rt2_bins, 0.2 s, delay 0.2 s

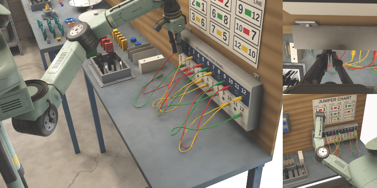R 837 99 192, 13 0 -99, -8 -100 -1, 11. Base. Camera 177 -955 829, 34 75 -56, 88 -46 -9

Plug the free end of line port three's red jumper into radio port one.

0 128 128 128 128 128 128 201 128 128 128
